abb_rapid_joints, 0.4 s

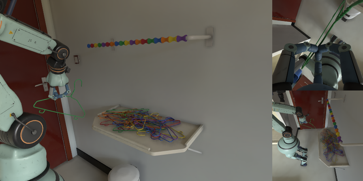R joints -15 -34 138 25 61 95, 181 152 262, 4 43 -90, 0 -90 -43, 1, tips 0 -8 133, 7 6 134, -7 6 133. Torso joints 247. Base. Camera -178 -662 490, 74 62 -27, 63 -78 -7
MoveAbsJ [-15.5,-34.2,137.5,24.8,61.0,94.8], vmax, fine, tool0;
g_MoveTo 1.5;
Set_thumb [0.0,-8.2,133.1];
Set_index [6.9,6.1,133.7];
Set_middle [-6.5,5.8,133.2];
Set_torso [246.6];
Set_base [0.0,0.0,0.0];

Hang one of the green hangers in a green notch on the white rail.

MoveAbsJ [-20.4,-36.1,138.5,19.7,55.5,100.0], vmax, fine, tool0;
g_MoveTo 0.0;
Set_thumb [0.0,-3.9,130.6];
Set_index [1.9,1.1,128.7];
Set_middle [-2.6,0.8,129.2];
